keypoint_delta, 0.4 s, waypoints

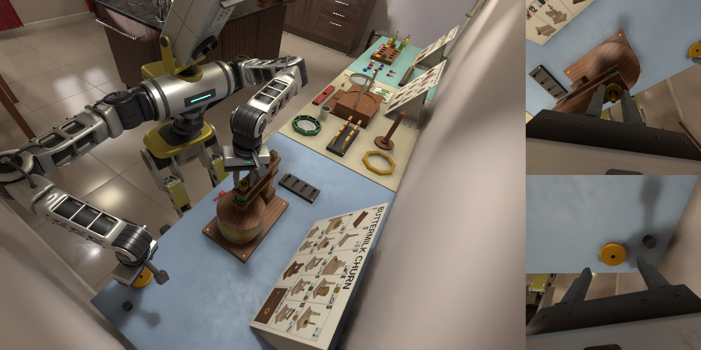R -259 736 263, -19 98 7, -33 0 -94, 80. L 10 538 447, 0 100 0, -98 0 -19, 29. Base. Camera 1581, 9 74 66, 99 -12 0

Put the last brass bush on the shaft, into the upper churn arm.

R500500500 L500510500510500502490500498 B500500500
